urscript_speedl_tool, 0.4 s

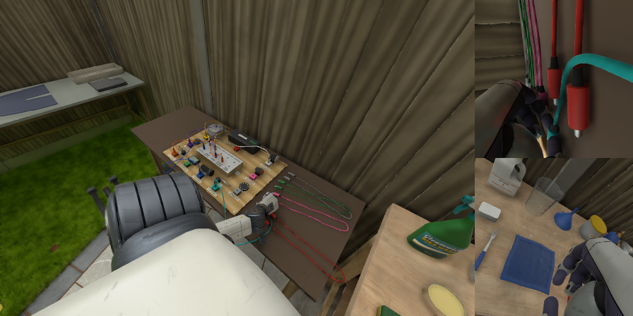R 538 357 -304, 0 100 0, 85 0 52, 6, tips 18 32 106, 18 62 108, 7 44 74, -10 40 66, -22 39 59. L 127 757 491, -22 64 73, -95 2 -30, 1, tips 17 -35 105, 18 -59 107, 7 -43 73, -10 -40 65, -21 -39 58. Base. Head 58 43. Camera 1559, 0 69 73, 100 0 0

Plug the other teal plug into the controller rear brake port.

speedl(in_tool([0.000, 0.000, 0.000, 0.00, 0.00, 0.00]), a=5) # right
rq_move(237) # right
set_thumb([0.000, 0.000, 0.000]) # right
set_index([0.000, 0.000, 0.000]) # right
set_middle([0.000, 0.000, 0.000]) # right
set_ring([0.000, 0.000, 0.000]) # right
set_little([0.000, 0.000, 0.000]) # right
speedl(in_tool([-0.018, 0.002, -0.016, 0.00, 0.00, 0.00]), a=5) # left
rq_move(255) # left
set_thumb([0.002, -0.016, -0.017]) # left
set_index([0.003, 0.016, -0.016]) # left
set_middle([0.000, 0.000, -0.006]) # left
set_ring([0.000, 0.000, -0.006]) # left
set_little([0.001, 0.000, -0.003]) # left
set_base([0.000, 0.000, 0.000])
set_head([0.00, 0.00])
